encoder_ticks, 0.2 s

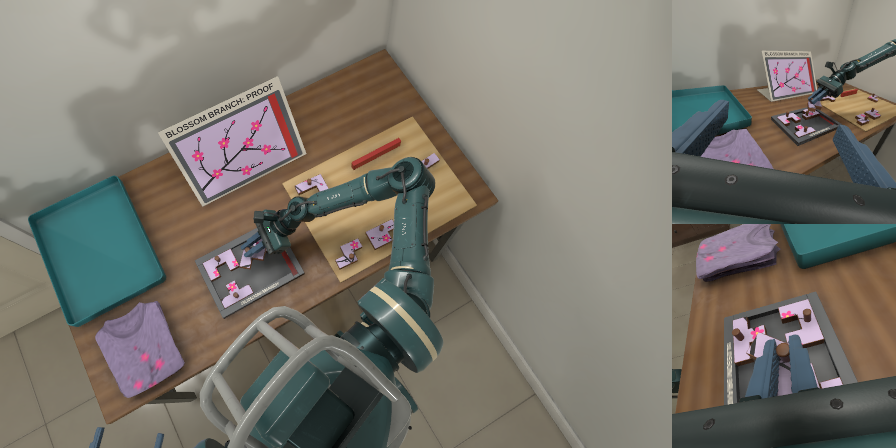R joints 82 52 -118 99 -24 17 -90, 472 -111 109, 25 79 -57, 96 -29 1, 12. L joints -32 14 61 131 -59 84 -67, 261 326 287, 67 -74 -8, -74 -66 -11, 110. Torso joints 415. Base. Camera 37 -42 1349, 25 -23 -94, -67 -74 0
2984,2636,702,3180,1778,2237,1019,12,1683,2209,2737,3538,1380,3004,1287,110,415,0,0,2048

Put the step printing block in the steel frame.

2980,2564,722,3105,1767,2334,1002,0,1683,2209,2737,3538,1380,3004,1287,110,415,0,0,2048
